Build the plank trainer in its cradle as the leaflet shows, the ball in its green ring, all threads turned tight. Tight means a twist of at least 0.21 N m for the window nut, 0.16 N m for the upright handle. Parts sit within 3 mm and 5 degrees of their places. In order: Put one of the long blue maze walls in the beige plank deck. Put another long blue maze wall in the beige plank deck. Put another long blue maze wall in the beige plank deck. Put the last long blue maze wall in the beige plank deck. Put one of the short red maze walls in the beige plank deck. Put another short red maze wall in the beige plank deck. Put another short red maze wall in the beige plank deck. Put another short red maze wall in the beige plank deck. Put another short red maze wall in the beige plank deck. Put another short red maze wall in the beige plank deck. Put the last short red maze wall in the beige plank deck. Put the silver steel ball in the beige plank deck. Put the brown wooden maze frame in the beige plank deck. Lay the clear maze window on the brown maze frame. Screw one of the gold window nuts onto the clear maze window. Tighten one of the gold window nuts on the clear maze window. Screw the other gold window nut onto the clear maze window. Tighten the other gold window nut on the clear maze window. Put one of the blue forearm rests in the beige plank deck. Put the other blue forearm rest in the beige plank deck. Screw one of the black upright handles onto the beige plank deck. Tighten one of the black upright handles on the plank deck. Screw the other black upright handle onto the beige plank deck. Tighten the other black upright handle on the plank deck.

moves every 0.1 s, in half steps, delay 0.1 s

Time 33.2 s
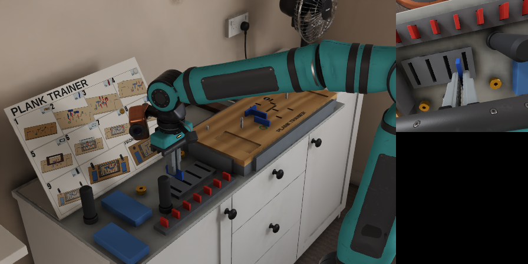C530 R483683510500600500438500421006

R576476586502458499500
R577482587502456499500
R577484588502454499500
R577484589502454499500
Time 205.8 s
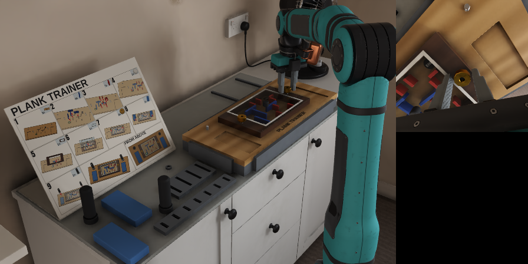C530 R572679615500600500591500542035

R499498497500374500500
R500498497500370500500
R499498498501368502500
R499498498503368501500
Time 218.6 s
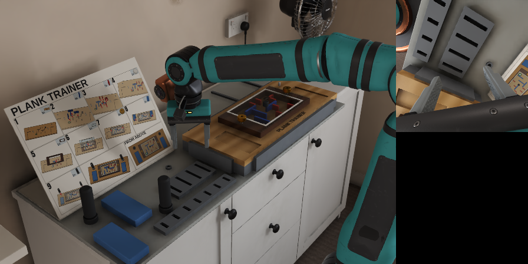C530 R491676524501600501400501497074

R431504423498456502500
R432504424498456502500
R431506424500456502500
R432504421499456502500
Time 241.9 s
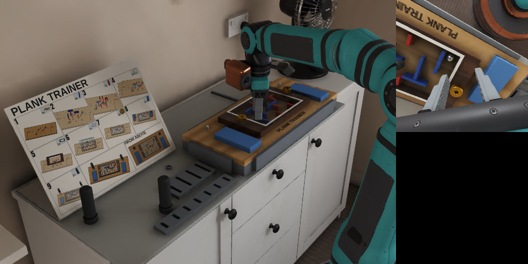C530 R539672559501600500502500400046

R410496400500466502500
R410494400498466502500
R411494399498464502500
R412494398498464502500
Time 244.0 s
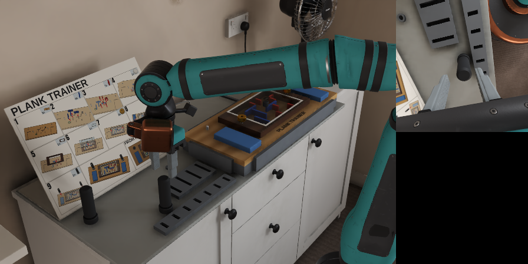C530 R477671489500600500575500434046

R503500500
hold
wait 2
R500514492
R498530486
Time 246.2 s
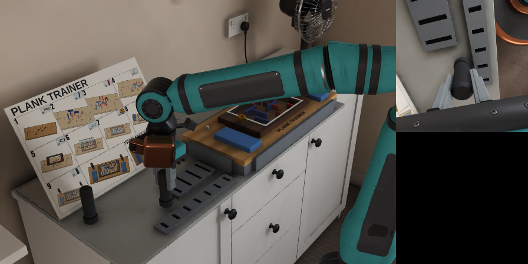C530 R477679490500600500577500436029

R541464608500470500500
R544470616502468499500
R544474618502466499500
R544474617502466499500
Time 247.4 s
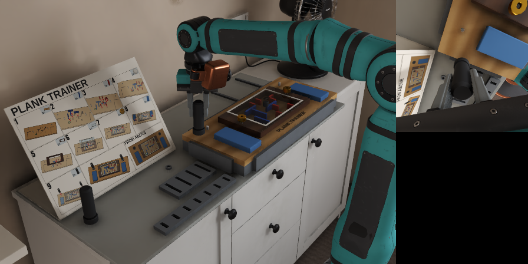C530 R499664551499600499600501493029

R534504584502476500500
R521526551502486500500
R508528521
R503516506502498498500
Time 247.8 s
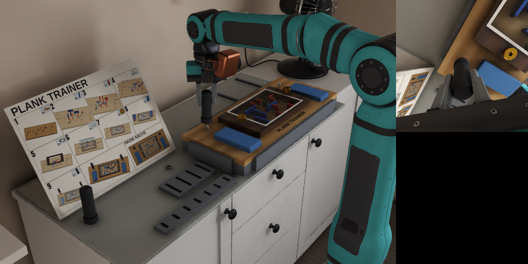C530 R505665565499600499600501507029

hold
hold
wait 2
R502502498
R502506498
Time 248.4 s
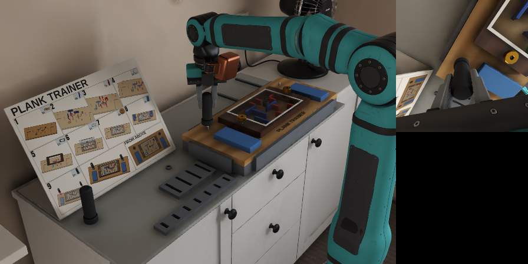C530 R505667566500600500600500507029

R500510500
R500510500
R500512500502500500500
R502510498
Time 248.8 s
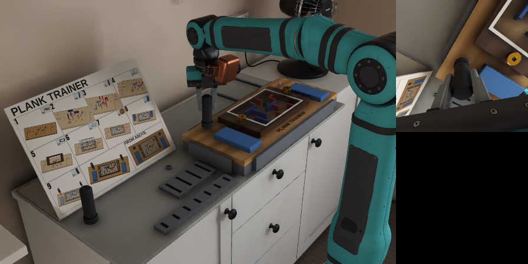C530 R505669566500600500600500507029

R502510498
hold
hold
R502500500
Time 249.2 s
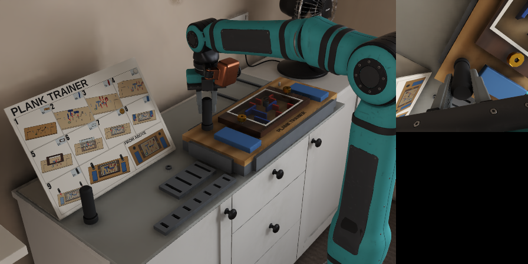C530 R505671566500600501600500507029

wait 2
R502500500500542500500
R502500500500586500500
R502500500500618502500
R502500500500624502500
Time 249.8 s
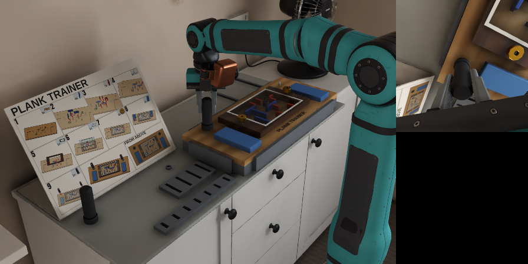C530 R505671566500600501599500485029

R502500499501624502500
R502500499501624502500
R501500499501624501500
R503500499502624501500
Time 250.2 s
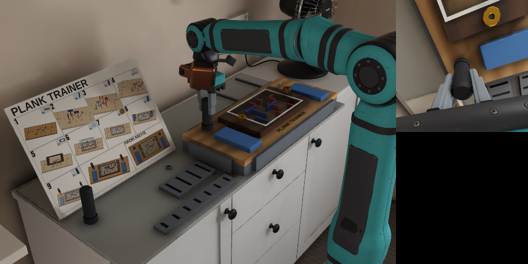C530 R505671566501600500560500420029

R503500499501624503500
R502500500502626502500
R502500500502626502500
R502500500502624502500
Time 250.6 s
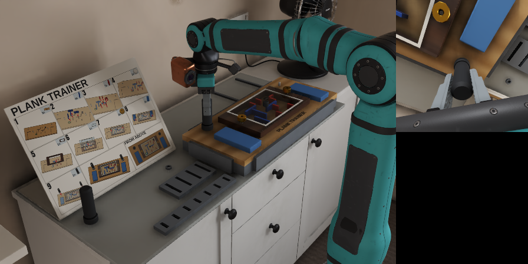C530 R505671566501600500487500401029

R502500499503624501500
R502500499503624501500
R501500499503624500500
R503500500503624500500
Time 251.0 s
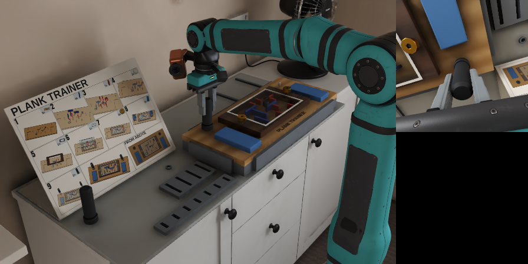C530 R505671566500600499416500446029

R502500501504624500500
R502500500504626499500
R502500500502626498500
R502500500502624500500
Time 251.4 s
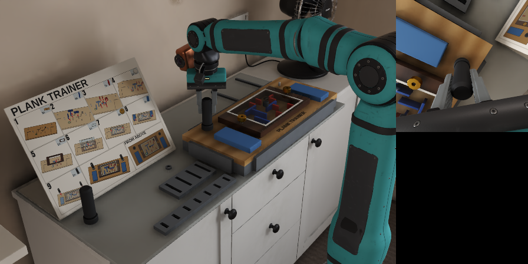C530 R504671566500600500401500511029

R502500499502624499500
R502500499502624499500
R503500500502624499500
R503500500501624498500
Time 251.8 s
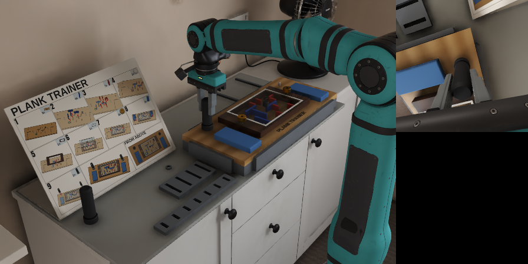C530 R504671566499600500445500583029

R502500501501624498500
R502500501500624500500
R502500500500624500500
R502500500502616500510
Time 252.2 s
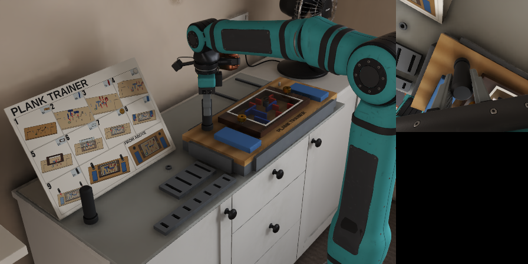C530 R504671566500600500519500598029

R502500499500580500509
R502500499500540500500
R502498499500510500500
R502498499500494500500
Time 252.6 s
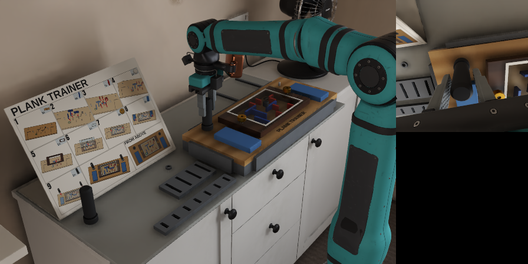C530 R505671566500600500560500580038

R502498499500456500500
R502498499500414500500
R502496499500384500500
R501496497500376500500
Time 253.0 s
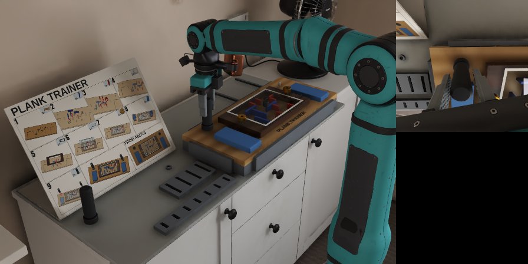C530 R505671566500600500531500595038

R502498498502376500500
R502498498502376500500
R502498498500376500500
R501496498500376500500
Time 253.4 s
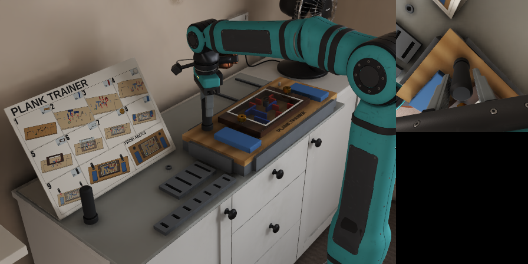C530 R505671566500600501464499593038

R501498498500376500500
R501498499500376500500
R502498499500376500500
R502498499500376500500
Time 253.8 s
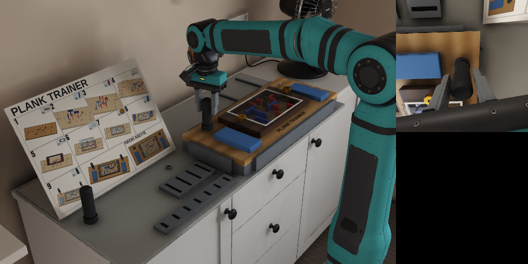C530 R505671566500600500405500532038

R502496498500374500500
R502496498500374500500
R500496498500376500500
R503498499500376500500
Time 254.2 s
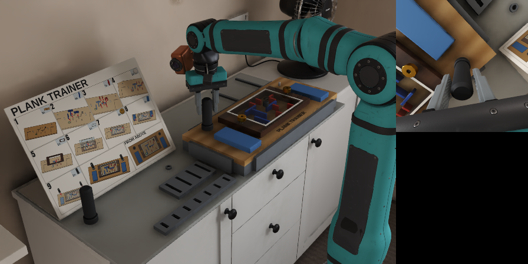C530 R505671566501600501407501464038

R501498498500376500500
R501498499500376500500
R500498500499376498500
R502498499497376499500
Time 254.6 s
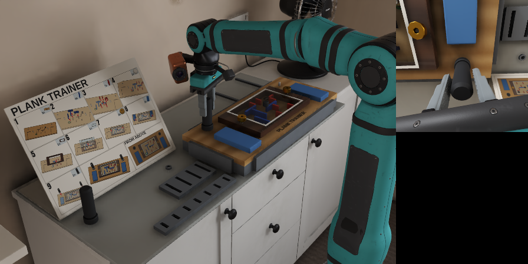C530 R505671566500600501468501405038

R502498500498376498500
R502498498498376500500
R502496498500376500500
R501498498500376500500
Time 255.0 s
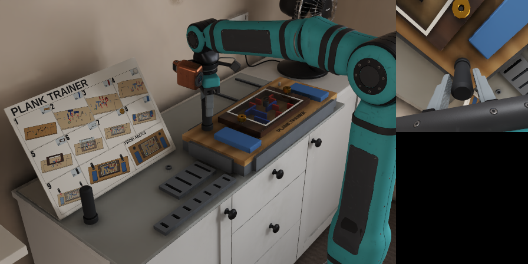C530 R505671566500600501536501407038

R501498498501376498500
R501498499500376497500
R502496499500376497500
R502496499499382498500
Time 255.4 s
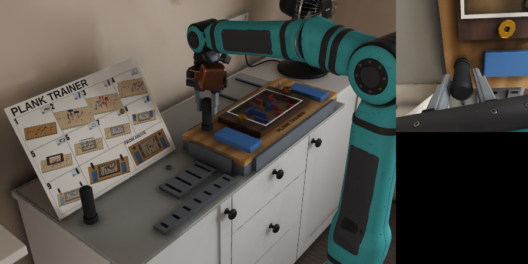C530 R505671566500600501591501459038

R502498499500418500500
R502498498500460500500
hold
R500498498
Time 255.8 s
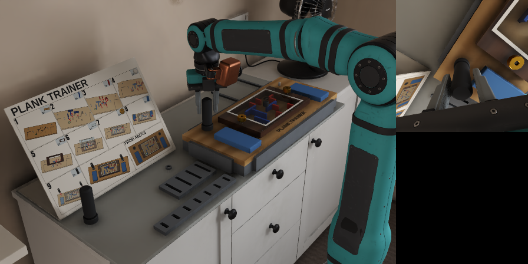C530 R505671566500600501599500514038

hold
R502498500500500500462
hold
hold
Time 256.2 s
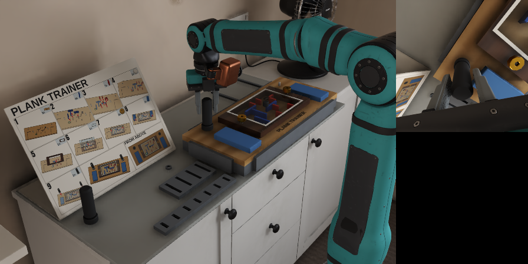C530 R504671566500600501599500514029

R502498498
R502498498500508500500
R502498498500544500500
R502498498500586500500
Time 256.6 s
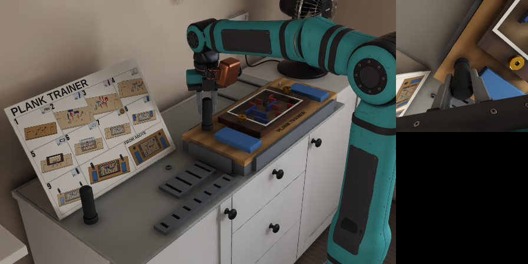C530 R504671566500600501600500506029

R502498498500614500500
R502498498500624500500
R502498499501624502500
R502498499501624502500
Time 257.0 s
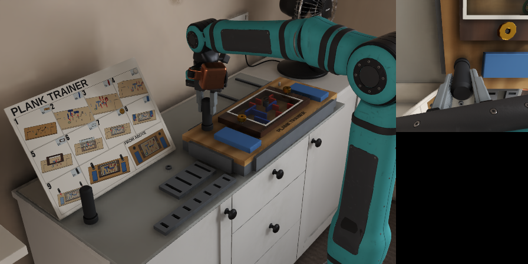C530 R505671566500600501583500445029

R502498499501624502500
R501498498502626501500
R501498498502626501500
R500498500501624502500
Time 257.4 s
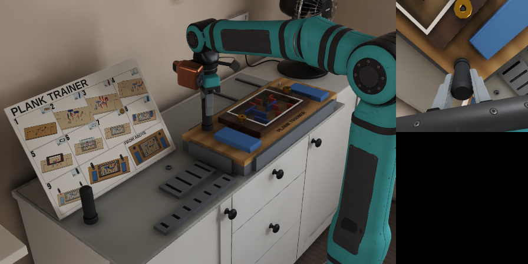C530 R505671566501600500520500402029

R502498500502624502500
R502498500502624502500
R502498499503624501500
R500498500503624501500
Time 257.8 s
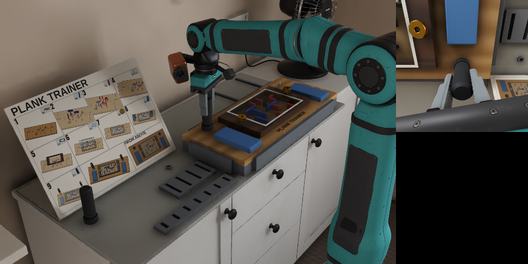C530 R505671566500600500437500422029

R500498500503626500500
R502498501503626500500
R502498501503626499500
R502498501504624499500
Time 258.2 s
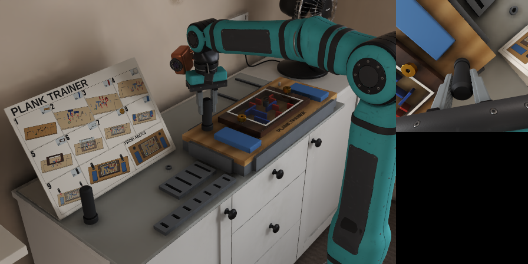C530 R504671565500600499402500480029

R502498500504624500500
R502498500502624500500
R503498501502624499500
R503498501502624499500
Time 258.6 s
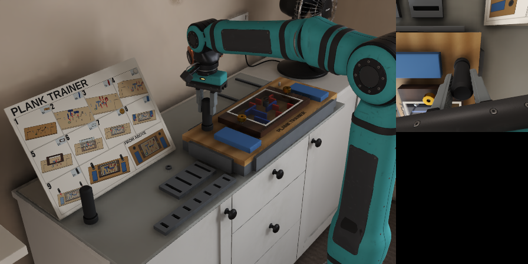C530 R504671566500600500417500555029

R503498500502624499500
R503498500501626498500
R503498499501626498500
R502498499501624498500
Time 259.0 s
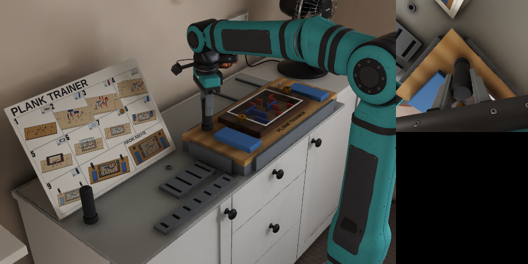C530 R504671566500600500480500598029

R502498500502624500500
R504498500502618500510
R504498499500582500509
R502498499
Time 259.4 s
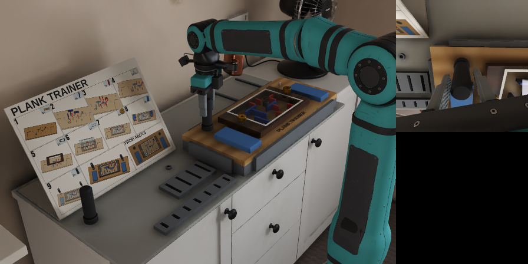C530 R505671566500600501557499582038

R502498499500510500500
R502498499500494500500
R502498499500456500500
R502496499500414500500
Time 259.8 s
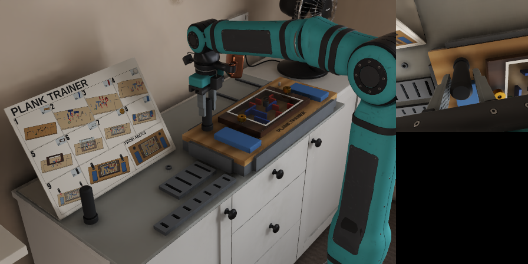C530 R505671566500600501559500581038

R500498500502384499500
R501498497502376499500
R501498498500376498500
R502498498500376498500
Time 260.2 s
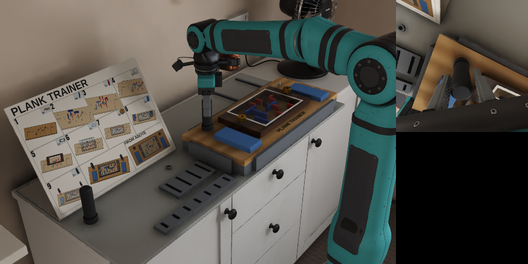C530 R505671566500600501493499600038

R500498498500376500500
R501498498500376500500
R501496498500376500500
R501496499500376500500
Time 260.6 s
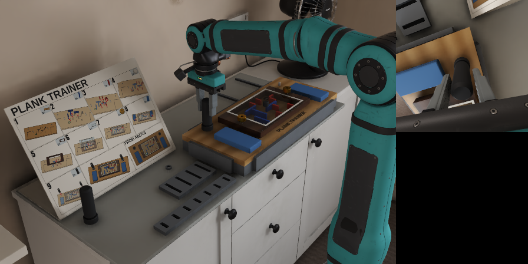C530 R505671566501600500425500566038

R502498499500376500500
R502498499500376500500
R502498500500376500500
R502498498500376500500
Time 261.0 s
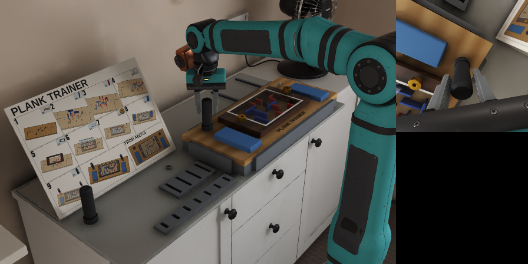C530 R504671566501600501400501494038

R502498498498376500500
R501498498498374499500
R500498500497374501500
R501498499499376501500
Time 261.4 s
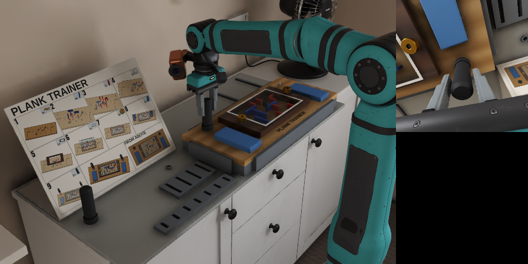C530 R504671566501600501434501425038

R502498499500376500500
R502498499500376500500
R501498498500376498500
R502498498498376498500
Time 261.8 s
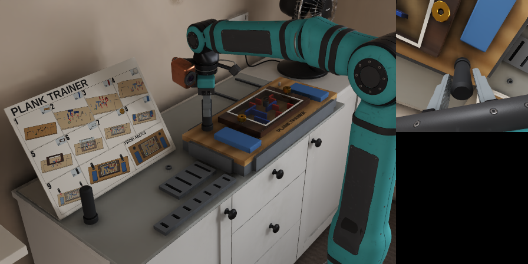C530 R505671566500600501506501400038

R502496498498376498500
R502496501498376499500
R501498498500376500500
R501498498500376500500
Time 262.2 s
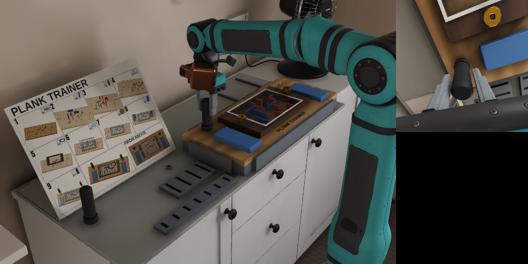C530 R505671566500600501575500434038

R500498497500376500500
R502498499499382498500
R502498499499418498500
hold
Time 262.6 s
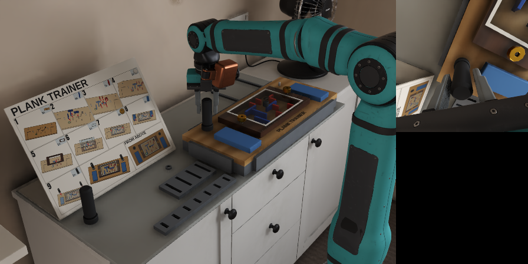C530 R505671566500600500600500503038

hold
R500498498
hold
hold
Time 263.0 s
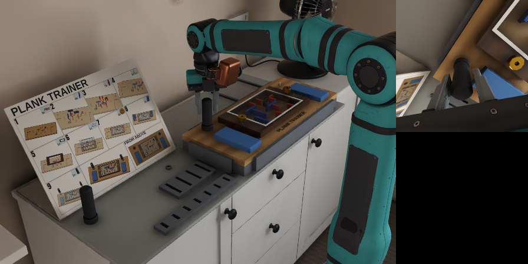C530 R505671566500600500599500512038

hold
R502498498502500500462
hold
hold
hold
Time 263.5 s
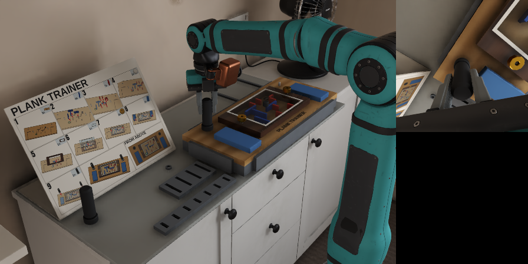C530 R504671566500600501599500512030

R502498498500522500500
R502498498500564500500
R502498498500602502500
R502498498500620502500
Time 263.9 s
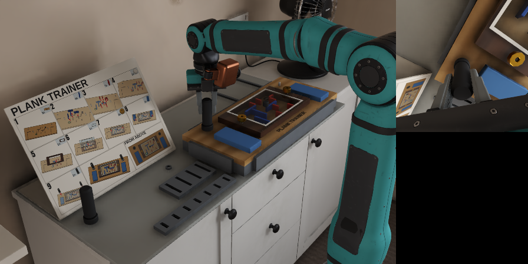C530 R505671566500600501600500498029

R501498498500624502500
R502498499501624502500
R502498499501624502500
R501498499501624501500
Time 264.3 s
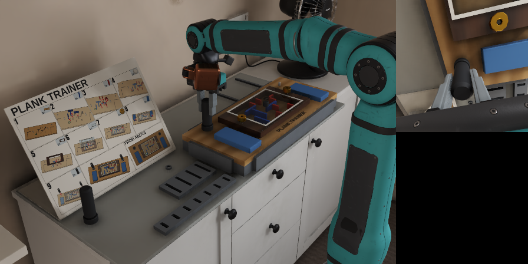C530 R505671566501600500571500429029

R501498498502626501500
R500498500502626501500
R500498500502624502500
R500498500502624502500
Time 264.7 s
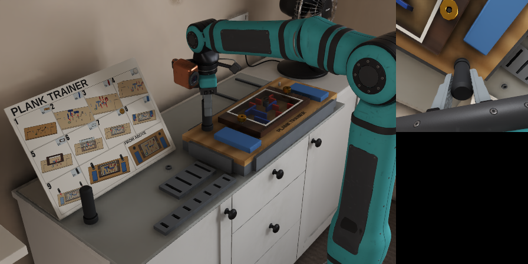C530 R505671566501600500500500400029

R500498500504624501500
R500498500503624501500
R500498500503624500500
R501498501503624500500
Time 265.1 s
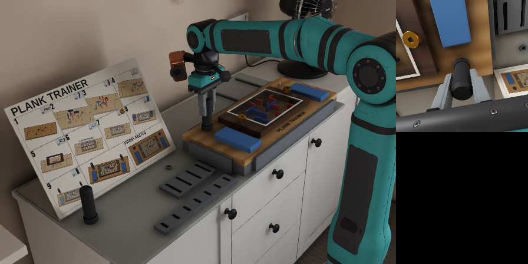C530 R505671566500600499423500436029

R502498501503624499500
R502498501504624500500
R502498500504624499500
R502498500502624500500
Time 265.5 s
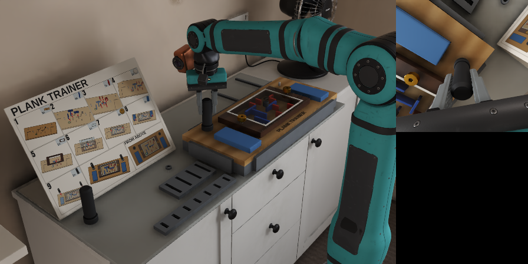C530 R504671565500600499400500499029

R502498500502626500500
R503498501502626499500
R503498501502624499500
R503498500501624499500
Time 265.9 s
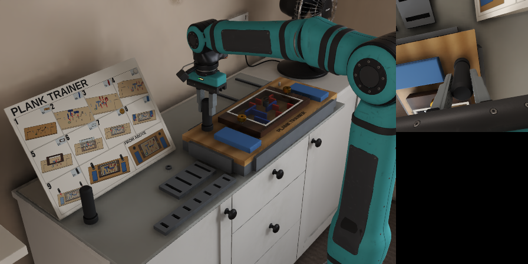C530 R504672566499600500429500570029

R503498499501624498500
R503498499501624498500
R504498501500624500500
R504498500500624500500
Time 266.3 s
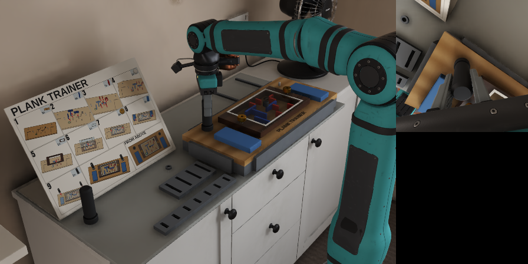C530 R504672566500600500499500600029

R504498499500602500510
R504498498502560499509
R502498499
hold
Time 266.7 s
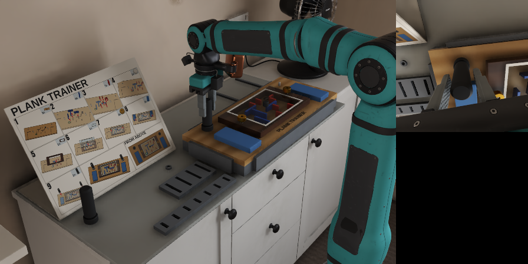C530 R505672566500600501559500581039

R500498500500476500500
R502498499499434498500
R502498499499396498500
R502498499499380498500
